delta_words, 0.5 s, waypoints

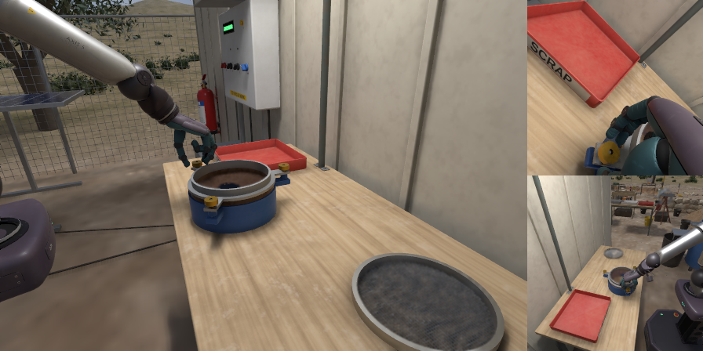R -190 257 740, -1 100 0, 85 1 52, 34, tips 15 22 124, 23 71 126, 7 72 125, -10 40 66, -21 39 60. Base. Camera 1162, -2 39 92, 100 4 0

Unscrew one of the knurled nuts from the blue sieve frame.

R right 2 up 1 cw 43 tipright 1t500500500i500500500m500500500r500500500l500500500 B500500500
